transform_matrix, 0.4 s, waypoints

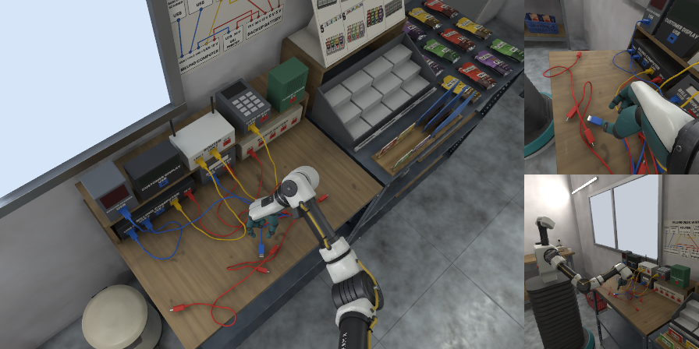R 446 -406 900, -28 26 -93, 69 73 0, 16, tips 15 25 125, 15 69 125, 7 43 74, -10 40 66, -21 39 60. Base. Camera 162 -90 1967, 35 -37 -86, -67 -74 5
matrix: -0.674 0.685 -0.277 0.446 0.636 0.728 0.256 -0.406 0.377 -0.004 -0.926 0.900; gripper: 0.016; thumb: 0.015 0.025 0.125; index: 0.015 0.069 0.125; middle: 0.007 0.043 0.074; ring: -0.010 0.040 0.066; little: -0.021 0.039 0.060
base: 0.000 0.000 0.000

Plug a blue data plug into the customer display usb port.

matrix: -0.673 0.686 -0.277 0.445 0.638 0.728 0.252 -0.407 0.374 -0.007 -0.927 0.879; thumb: 0.015 0.025 0.124; middle: 0.007 0.043 0.075
base: 0.001 0.001 -0.001
